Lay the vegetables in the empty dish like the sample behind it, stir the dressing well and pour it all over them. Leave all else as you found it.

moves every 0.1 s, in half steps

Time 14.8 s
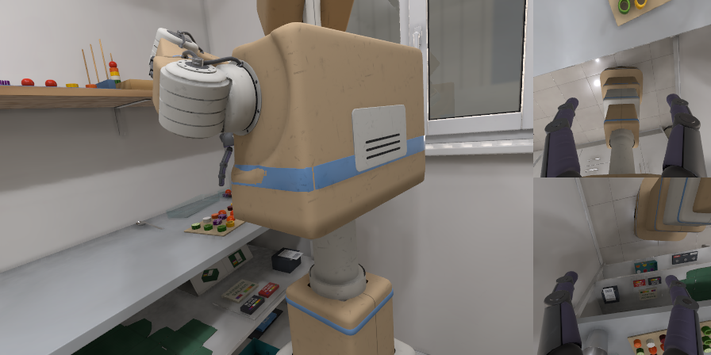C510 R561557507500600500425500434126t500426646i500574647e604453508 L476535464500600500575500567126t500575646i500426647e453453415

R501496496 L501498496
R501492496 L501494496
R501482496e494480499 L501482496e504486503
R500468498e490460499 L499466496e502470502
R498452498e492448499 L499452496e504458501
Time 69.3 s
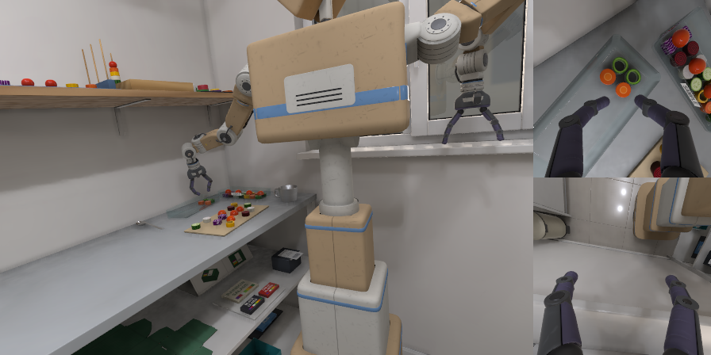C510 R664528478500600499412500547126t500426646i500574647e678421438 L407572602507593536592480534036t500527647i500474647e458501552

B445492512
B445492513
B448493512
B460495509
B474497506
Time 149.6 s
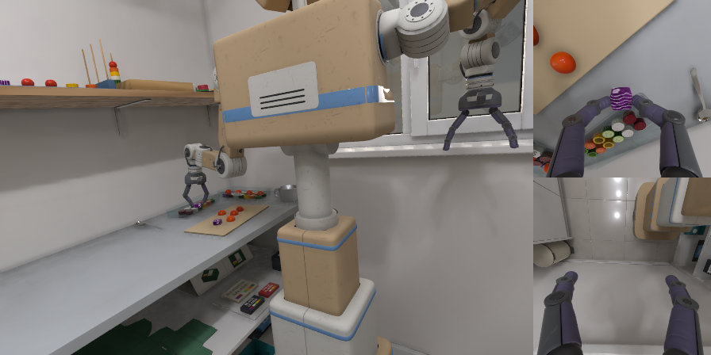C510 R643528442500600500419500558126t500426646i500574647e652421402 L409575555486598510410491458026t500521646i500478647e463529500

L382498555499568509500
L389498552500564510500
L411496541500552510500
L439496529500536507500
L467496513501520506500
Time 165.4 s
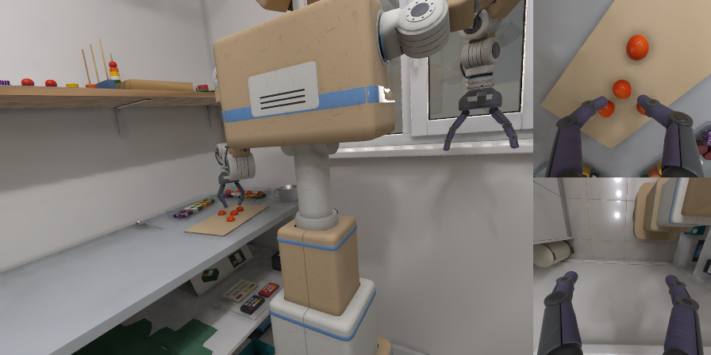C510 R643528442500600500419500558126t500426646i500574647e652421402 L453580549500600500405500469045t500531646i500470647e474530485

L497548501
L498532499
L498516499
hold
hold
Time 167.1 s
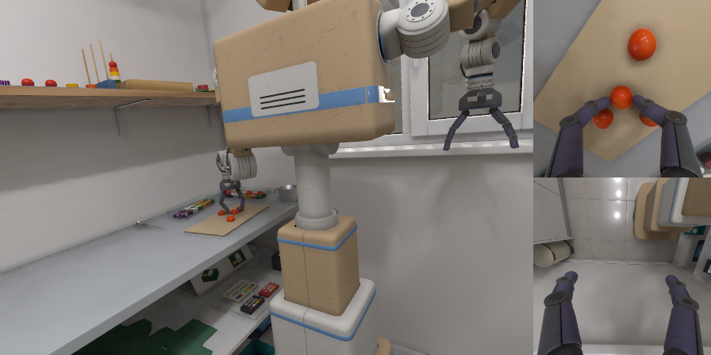C510 R643528442500600500419500558126t500426646i500574647e652421402 L453585549500600500405500469031t500523646i500475646e475530485

L469438506
L442438514500502500500
L408454524500504500500
L388478530498506499500
L374490532
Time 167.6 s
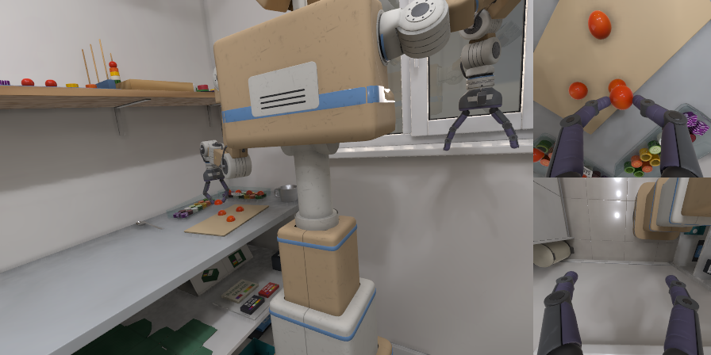C510 R643528442500600500419500558126t500426646i500574647e652421402 L433574555501600500404500472031t500523646i500476646e469530496

L371492533500504500500
L372490531502506501500
L372490531501506503500
L372490531501504503500
L378490530501504503500
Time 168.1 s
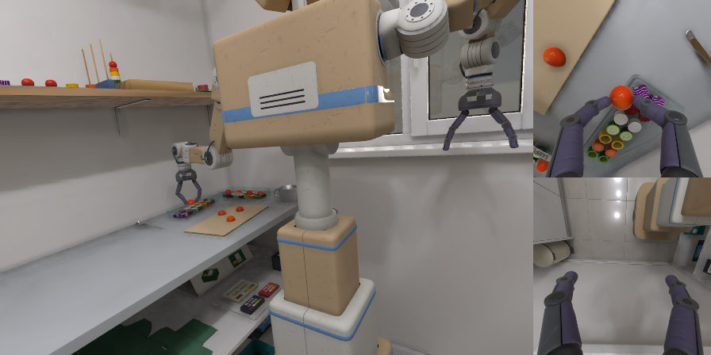C510 R643528442500600500419500558126t500426646i500574647e652421402 L400572563501600500403501476031t500523646i500476646e451522515

L404490524501504503500
L431492516
L464494507
L486496500
hold
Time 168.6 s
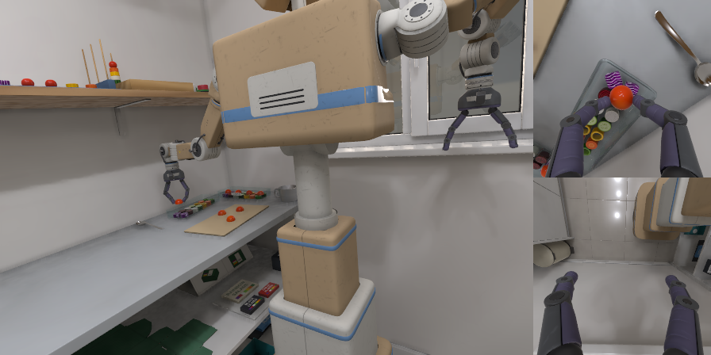C510 R643528442500600500419500558126t500426646i500574647e652421402 L388572566500600500403500477031t500523646i500476646e439513522

hold
L499496497
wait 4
L503496495
hold
hold
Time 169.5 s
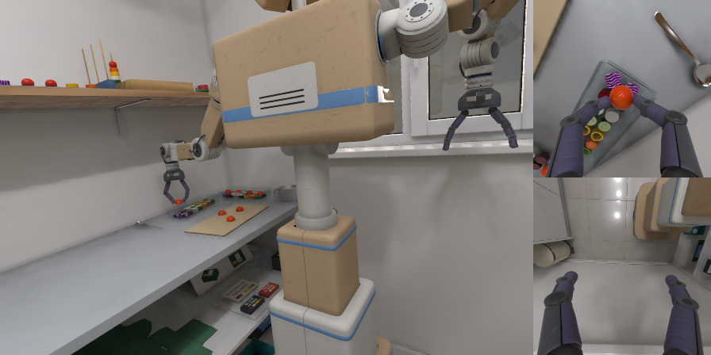C510 R643528442500600500419500558126t500426646i500574647e652421402 L388571566500600500403500477031t500523646i500476646e439513522

hold
L499508497
L499522497
L499540497
L498548499
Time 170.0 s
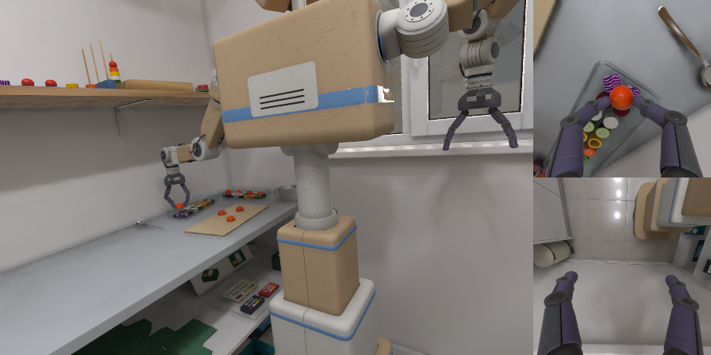C510 R643528442500600500419500558126t500426646i500574647e652421402 L388578566500600500403500477031t500523646i500476646e439513522

L499544497
L499532497
L499514497
L501502498
hold
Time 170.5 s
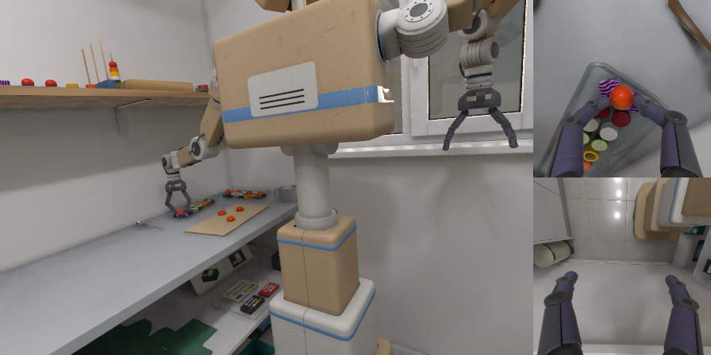C510 R643528442500600500419500558126t500426646i500574647e652421402 L388584566500600500403500477031t500523646i500476646e438512523

hold
hold
hold
Le505496511
L499496497t500498500i500504499
Lt500499500i500501500
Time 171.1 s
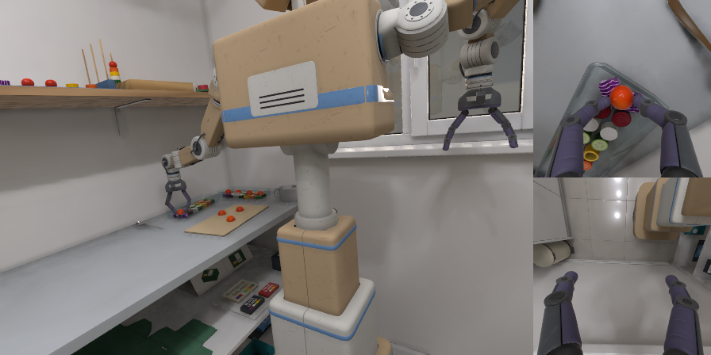C510 R643528442500600500419500558126t500426646i500574647e652421403 L388584566500600500403500477031t500524646i500476646e439512524

Lt500501500i500499500
Lt500503500i500496500
Lt500503500
Lt500503500i500498500
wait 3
L499492497
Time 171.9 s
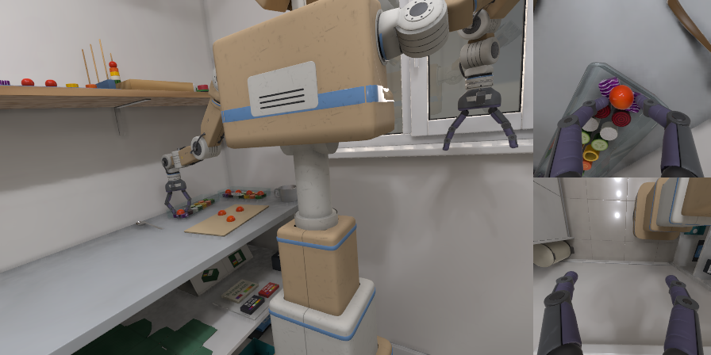C510 R643528442500600500419500558126t500426646i500574647e652421403 L388584566500600500403500477039t500528646i500472647e439512524

L499484497
L502466497
L510450492500496500500
L542448473500484500500
L576458453500470500500
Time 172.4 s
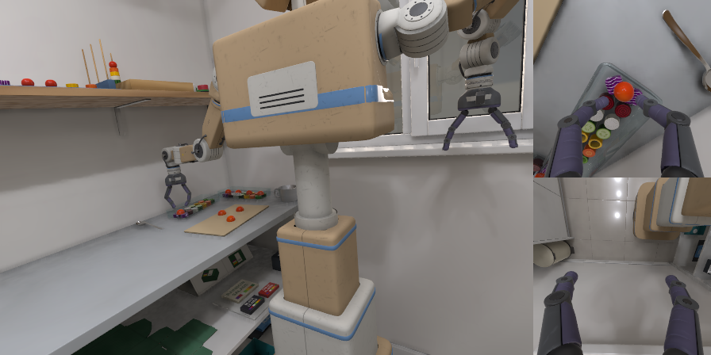C510 R643527442500600500419500558126t500426646i500574647e652421403 L391575564499600500404499473039t500528646i500472647e443516520

L603478438500458500500
L617494432499452497500e562552409
L618502430499452497500
L621504430499450497500
L618504430499450497500
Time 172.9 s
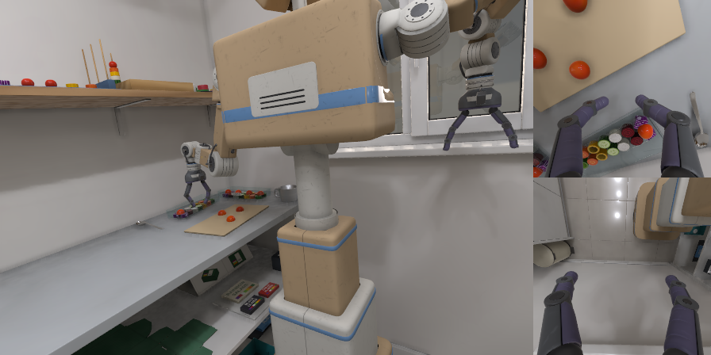C510 R643528442500600500419500558126t500426646i500574647e652421402 L419573548498600500422499437039t500528646i500472647e459528496

L619506429499450497500
L618506430499450497500
L610504435499454497500e522484401
L588502446499462497500e510480422
L560502461499474497500e505484447
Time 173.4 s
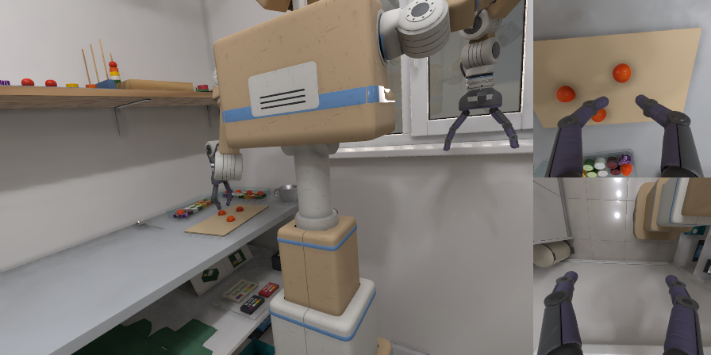C510 R643528442500600500419500558126t500426646i500574647e652421403 L448574532499600500453500412039t500528646i500472647e466526470

L531502480499486497500
L513500492499494497500
hold
hold
L497500498
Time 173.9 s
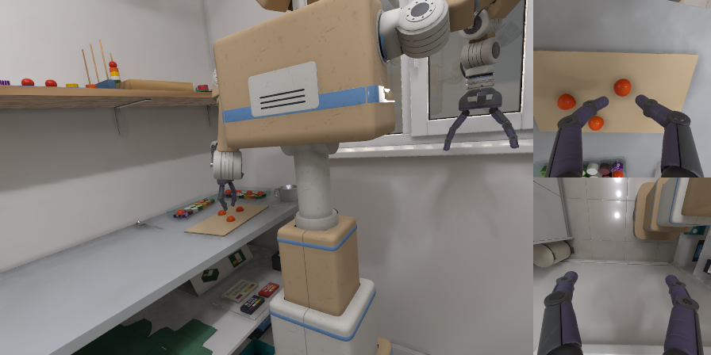C510 R643528442500600500419500558126t500426646i500574647e652421403 L452574530500600500459500409039t500528646i500472647e466525466

hold
hold
Le477496501
Le457494502
Le451492505
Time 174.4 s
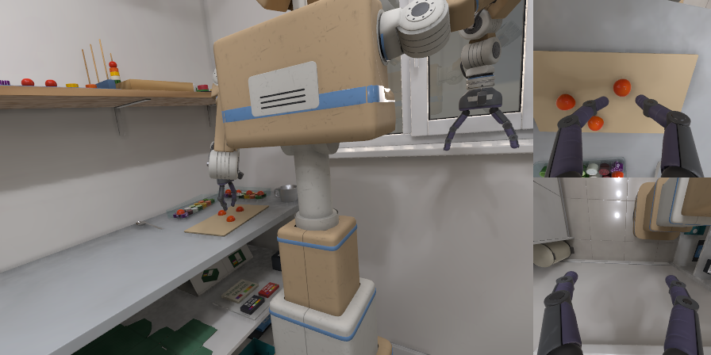C510 R643528442500600500419500558126t500426646i500574647e652421403 L452575529500600500459500409039t500528646i500472647e462524466

L497502501t500504500i500497500e461494507
L497512501e487500508
L497528501i500497500e515506506
L496544499
L496552499
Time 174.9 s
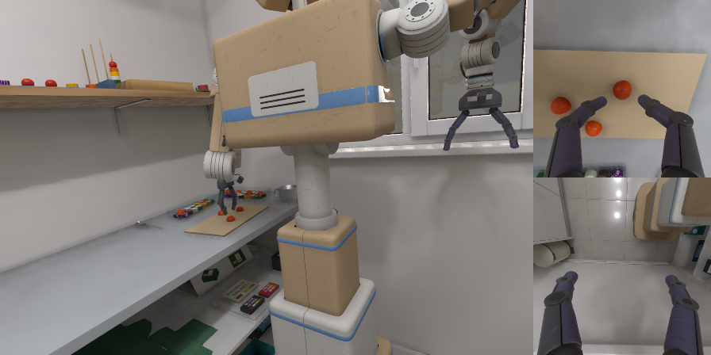C510 R643528442500600500419500558126t500426646i500574647e652421403 L452580530500600500459500409046t500532646i500469647e462525468

L496544499
L498530499e528508512
L497514498e510502507
L497504498
hold
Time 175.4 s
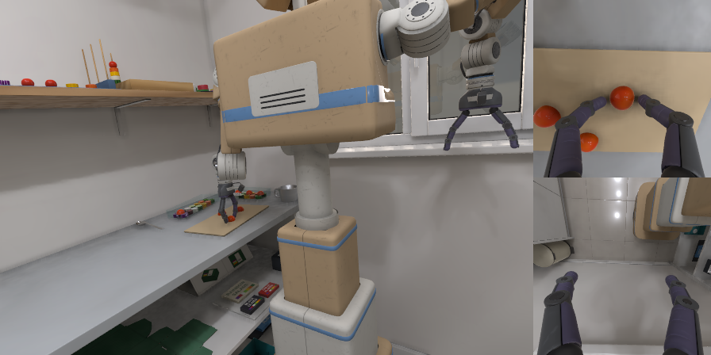C510 R643528442500600500419500558126t500426646i500574647e652421403 L452587530500600500459500409046t500532646i500469647e469526471

hold
Lt500494500i500505500
hold
Lt500494500i500505500
Lt500494500i500505500
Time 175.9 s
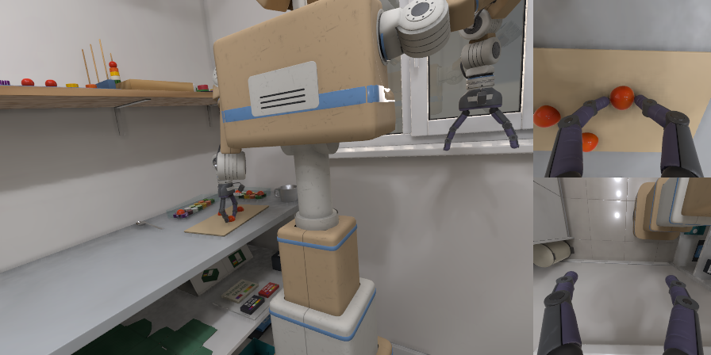C510 R643528442500600500419500558126t500426646i500574647e652421403 L452587530500600500459500409036t500526646i500474646e469526471

Lt500494499i500505500
Lt500494499i500505500
Lt500497499i500505499
Lt500497499
L497494501t500496499i500506499
L497474501
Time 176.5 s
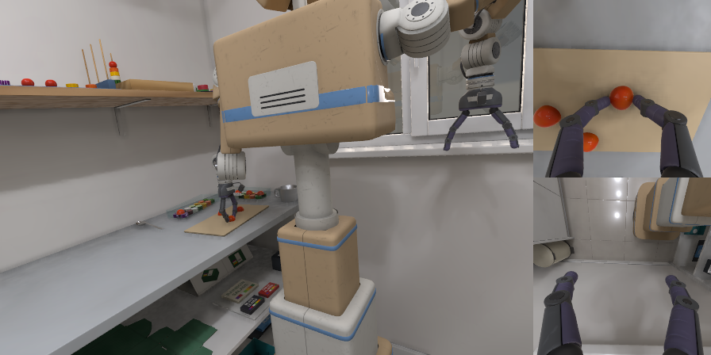C510 R643528442500600500419500558126t500426646i500574647e652421403 L452587530500600500459500409031t500523646i500475647e469526470

L492452504
L476438517
L456440540
L432460565
L415482582498498499500
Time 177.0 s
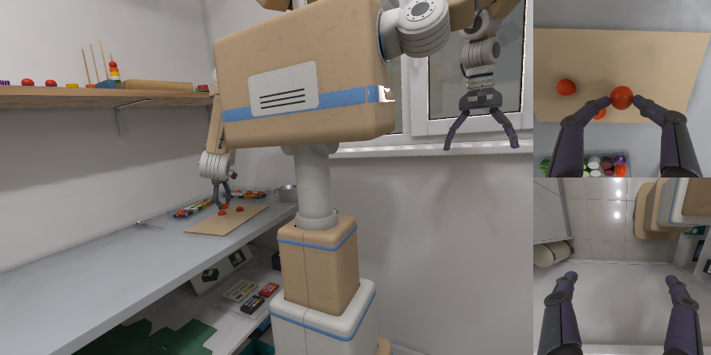C510 R643528442500600500419500558126t500426646i500574647e652421403 L443574537500600500459500409031t500523646i500476647e455525477

L408492588500496500500
L406492591
L407492586
L407492586502498501500
L406492588
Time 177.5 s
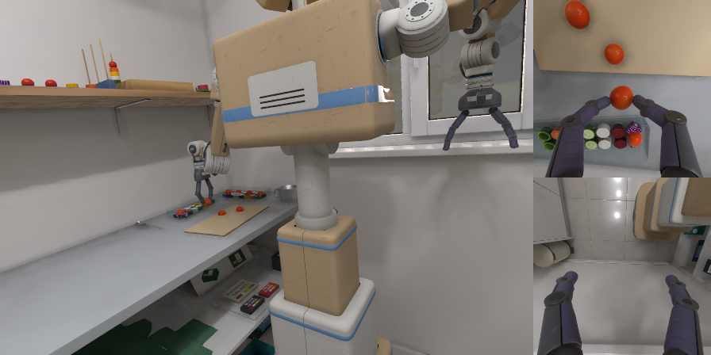C510 R643528442500600500419500558126t500426646i500574647e652421402 L420573560501600500461500408031t500523646i500476647e451524507

L408492585
L406492584501498503500i500506498
L411492580
L435492560
L456492540
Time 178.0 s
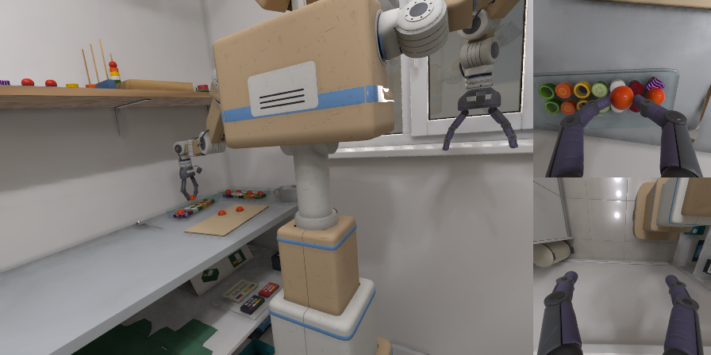C510 R643528442500600500419500558126t500426646i500574647e652421402 L398572581502600499462500407030t500523646i500476647e443507534

L478494519
L491496506
hold
hold
hold
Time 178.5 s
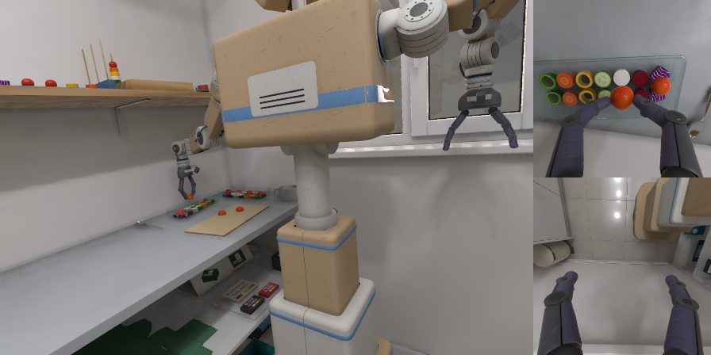C510 R643528442500600500419500558126t500426646i500574647e652421402 L396571584500600500462500407030t500523646i500476647e441503538

L498508499502500504500
L498520499503500507500
L500538500503500507500
L500548500503500507500
L499544497
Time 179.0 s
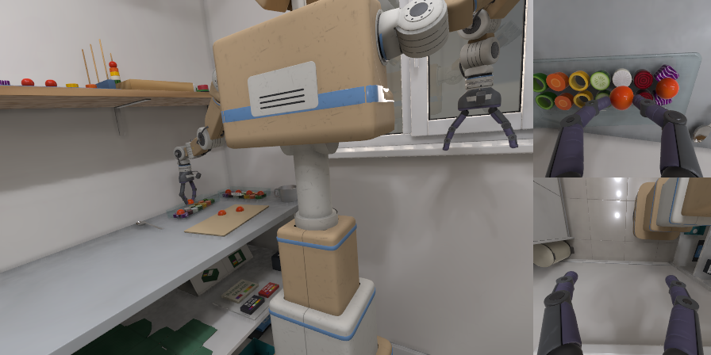C510 R643528442500600500419500558126t500426646i500574647e652421402 L395579584496600501462500407030t500523646i500476647e442503538

L499530497
L501512498
L501502498
hold
hold
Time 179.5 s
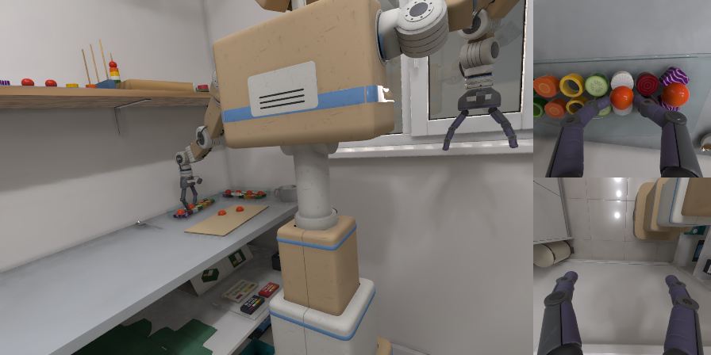C510 R643528442500600500419500558126t500426646i500574647e652421402 L395584585495600502462500407030t500523646i500476647e442502538

Lt500497499i500504499
Lt500499500i500501500
Lt500501500i500499500
Lt500503500i500497500
Lt500504500i500497500
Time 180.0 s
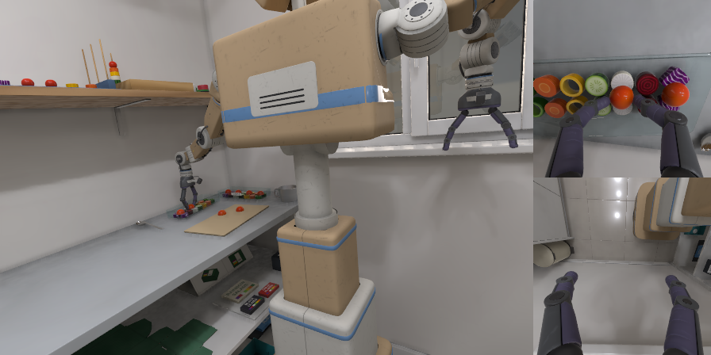C510 R643528442500600500419500558126t500426646i500574647e652421402 L395584585495600502462500407034t500525646i500474647e442502538

Li500497500
Lt500502500i500499500
hold
L499494497
L499492497e501496506
L499486497
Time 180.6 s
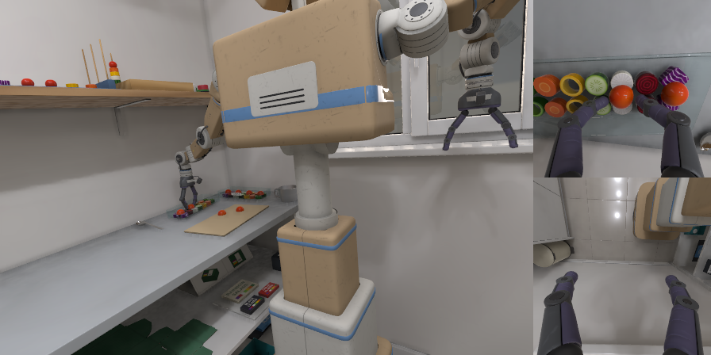C510 R643528442500600500419500558126t500426646i500574647e652421402 L395583585495600502462500407039t500528647i500472647e442502539

L499470497
L501454496
L502444497
L502446497
L501464498
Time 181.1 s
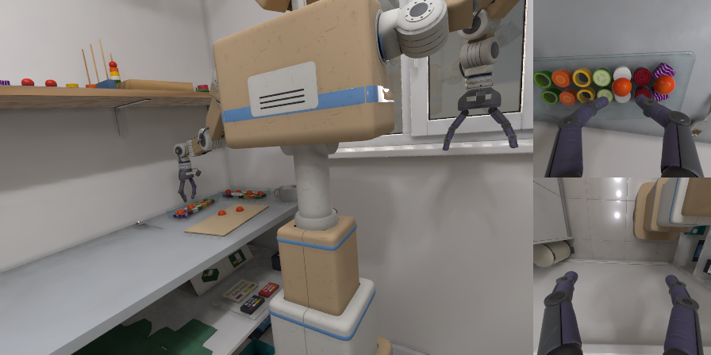C510 R643528442500600500419500558126t500426646i500574647e652421402 L395573585495600502462500407039t500528647i500472647e443505537

hold
hold
hold
L499496497 B502500500
B508500500
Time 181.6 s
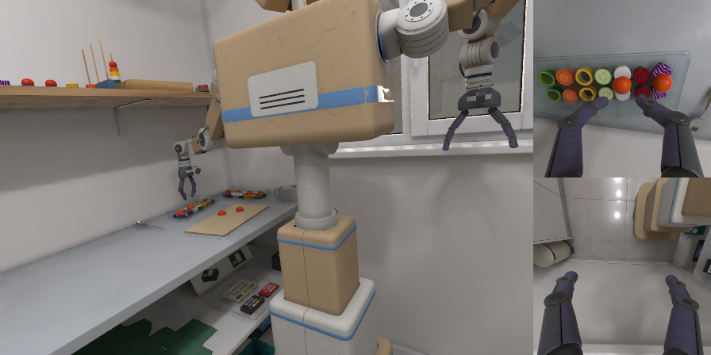C510 R643527442500600500419500558126t500426646i500574647e652421403 L395572585495600502462500407039t500528647i500472647e443505537

B516500500
B525500500
B531500499
B538499499
B543499499
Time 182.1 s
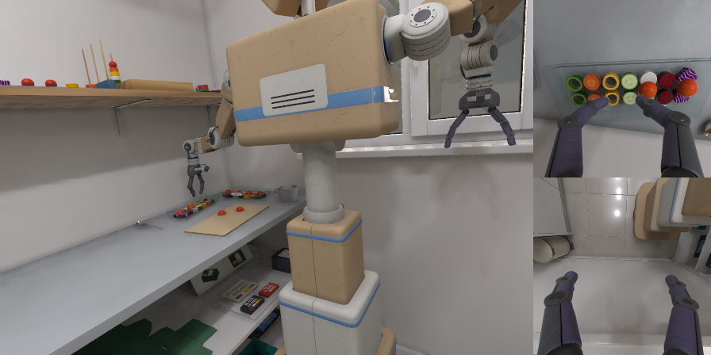C510 R652527455500600500419500558126t500426646i500574647e660421413 L404572598495600502462500407039t500528647i500472647e451505548

B547500500
B548500500
B546500500
B544499499
B541499499
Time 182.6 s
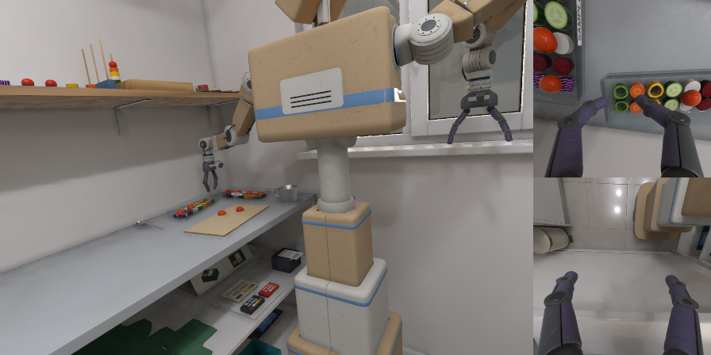C510 R666528474500600500419500559126t500426646i500574647e674421432 L419572617495600502462500407039t500528647i500472647e465505567

B534500499
B528500500
B521500500
B512500500
hold
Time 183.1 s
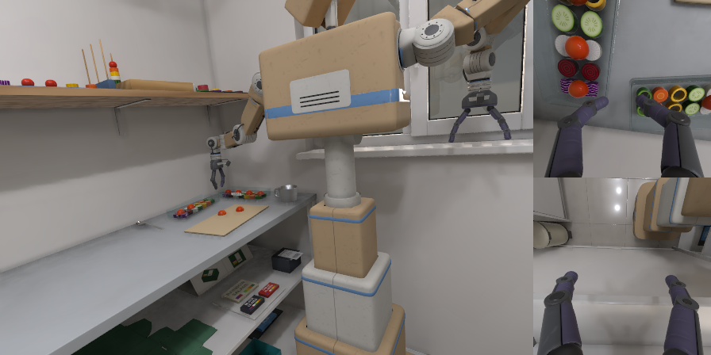C510 R673528483500600500419500559126t500426646i500574647e682421442 L425572627495600501462499407039t500528647i500472647e473505578

hold
hold
hold
hold
hold
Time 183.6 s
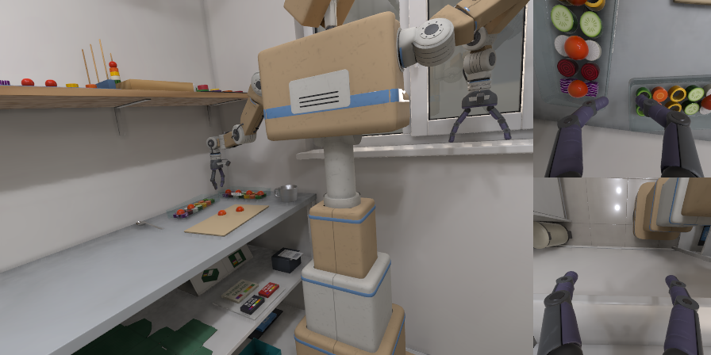C510 R673528483500600500419500559126t500426646i500574647e682421443 L425572626495600502462500408039t500528647i500472647e473505578

hold
hold
L504498469t500503500i500497500
L513500439
L519502401499502497500
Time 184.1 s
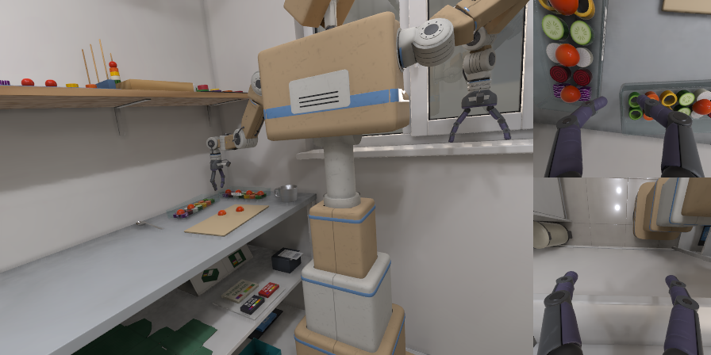C510 R672528483500600500419500559126t500426646i500574647e682421443 L427572619495600502462500408044t500531647i500470647e474510573

L523502373
L524504357498502496500
L528506355
L527506354498500496500
L526504358498502496500
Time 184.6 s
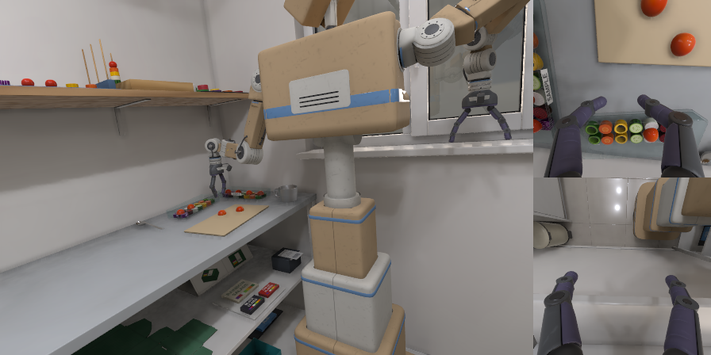C510 R672528482500600500419500559126t500426646i500574647e682421443 L433573583497600502460501408045t500531647i500469647e479525542

L524504357496502495500
L524506362496502495500e540508406
L519504390
L512502421
L506502456
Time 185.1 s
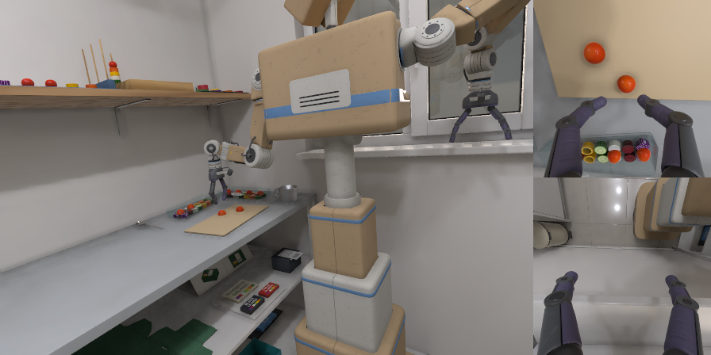C510 R673528482500600500419500559126t500426646i500574647e682421443 L438574556499600501459500409045t500531647i500469647e489527521

L501502481
L499500494498500499500
hold
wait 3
L498500499
L497500501
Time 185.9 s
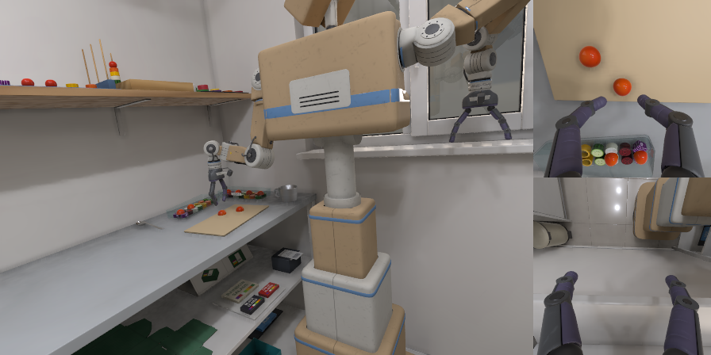C510 R673528482500600500419500559126t500426646i500574647e682421443 L438575555500600500459500409045t500531647i500469647e490527520

hold
hold
hold
L498510499
L498526499
L498544499
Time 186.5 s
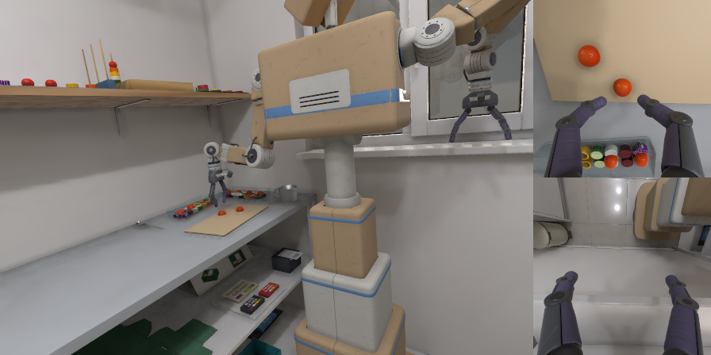C510 R673528482500600500419500559126t500426646i500574647e682421443 L438577555500600500459500409045t500531647i500469647e491528522

L500554500
L499548502
L497532501
L498516499
hold
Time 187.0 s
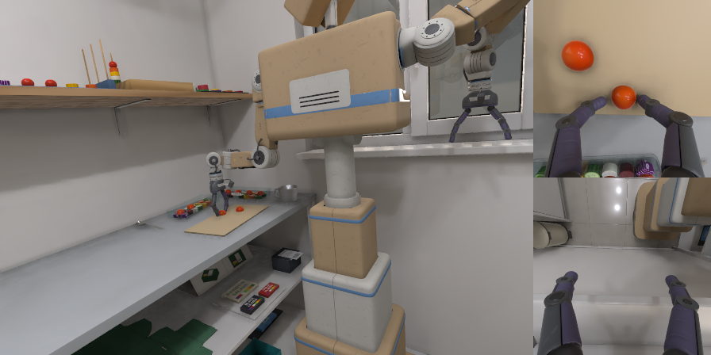C510 R673528483500600500419500559126t500426646i500574647e682421443 L438587555500600500459500409045t500531646i500469647e495529529

hold
Lt500501499
Lt500494500i500505500
Lt500495500
Lt500495500
Lt500495500i500505500
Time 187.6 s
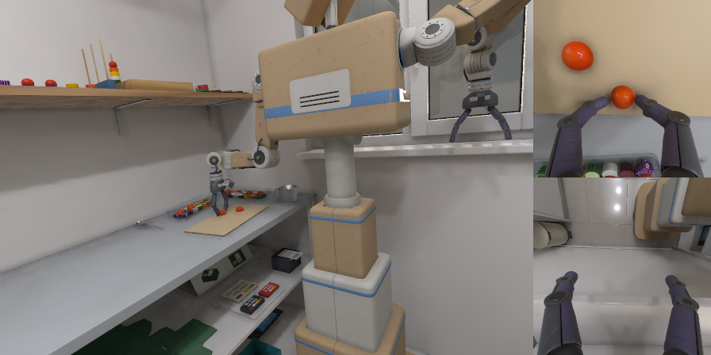C510 R673528482500600500419500559126t500426646i500574647e682421443 L438587555500600500459500409038t500527646i500473646e496529529

Lt500495500i500505500
Lt500495500
Lt500498499i500502499
Lt500496499i500505499
L498498499
L497476498t500496499
L493450503i500505499
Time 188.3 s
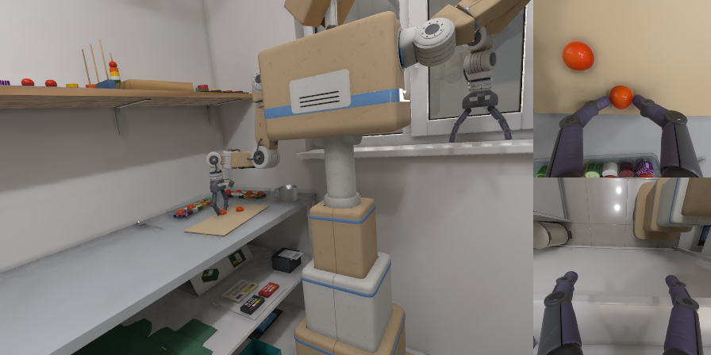C510 R673528483500600500419500559126t500426646i500574647e682421443 L438586555500600500459500409031t500523646i500475647e495529528

L478436526
L459440554502498501500t500498499i500504499
L437458583t500498500
L438480581502498501500t500498501i500502501
L464492546t500498501i500502501
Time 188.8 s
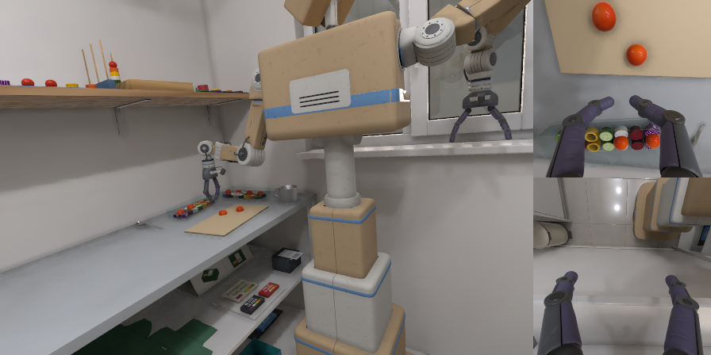C510 R673528482500600500419500559126t500426646i500574647e682421443 L427574570499600500460500408021t500518645i500481645e480525534

L488496511t500497501i500502501
Lt500496500i500504500
Lt500495500i500504500
Lt500495500i500504500
Lt500495500i500504500
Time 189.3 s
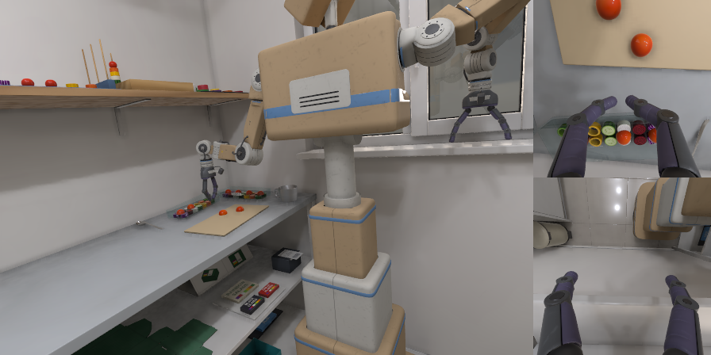C510 R673528482500600500419500559126t500426646i500574647e682421443 L426574571498600501461500408010t500512646i500485646e479525536

L498498499t500495500i500504500
Lt500495500i500504500
Lt500495500i500504500
L502498494t500510500i500494500
L512500482t500524500i500481500
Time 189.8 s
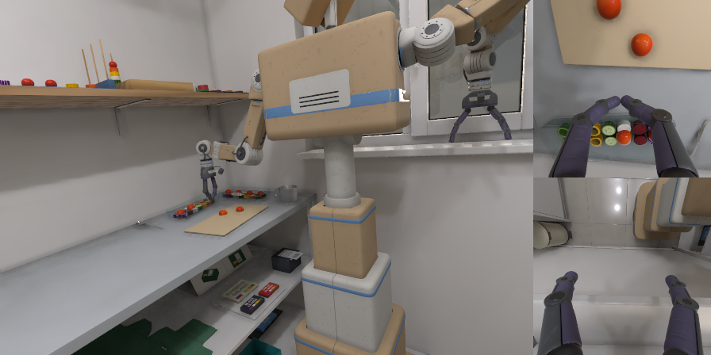C510 R673528483500600500419500559126t500426646i500574647e682421443 L426574571498600501460500408002t500508646i500489646e479525536

L528500466t500523500i500480500
L548502443499502497500
L557502430t500505500
L553502437499502497500
L534502458
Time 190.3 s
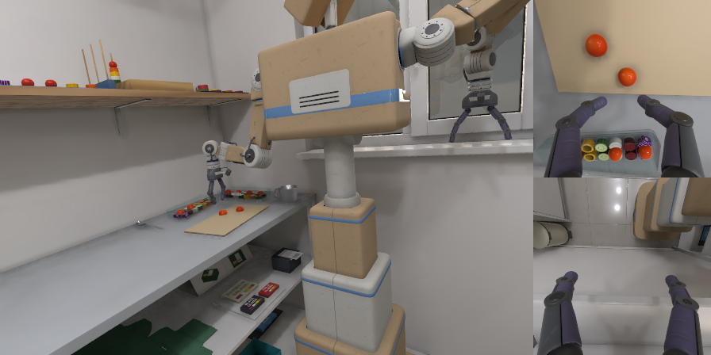C510 R673528482500600500419500559126t500426646i500574647e682421443 L437574558499600501460500409045t500531646i500470646e489527523

L516502480
L506500492
hold
hold
hold
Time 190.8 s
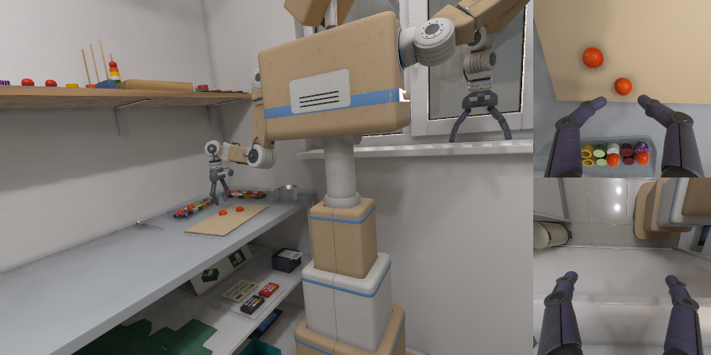C510 R673528482500600500419500559126t500426646i500574647e682421443 L439575555500600500459500409045t500531646i500469646e491528520

L497512498
L497526498
L498542499
L499552497
L499548497
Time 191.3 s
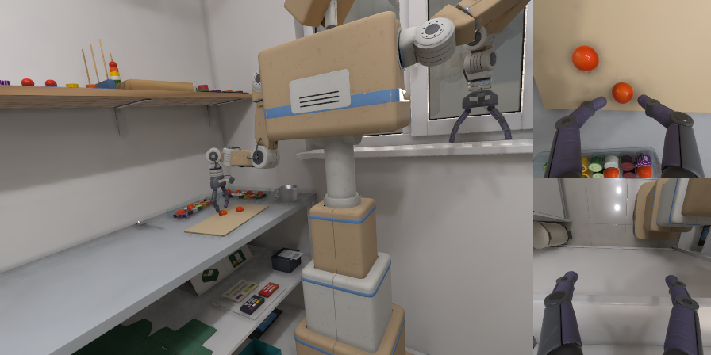C510 R673528482500600500419500559126t500426646i500574647e682421443 L439584555500600501459501409045t500531646i500469646e495529526

L499534497
L498516499
hold
hold
hold
Lt500495500i500505500
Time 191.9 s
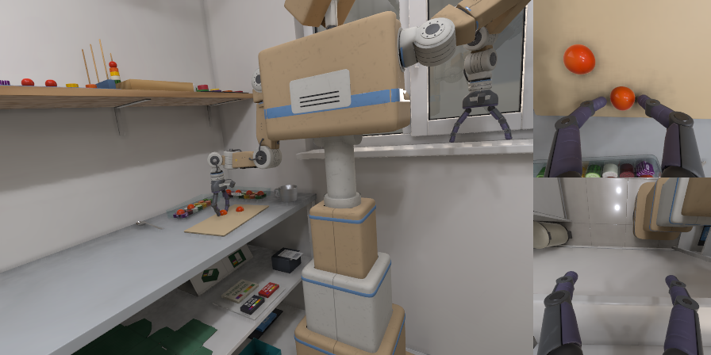C510 R673528482500600500419500559126t500426646i500574647e682421443 L439587555500600500459500409045t500531646i500469646e497529529

hold
Lt500495500
Lt500495500i500504500
Lt500495500i500504500
Lt500494500i500504500
Lt500499499i500500501
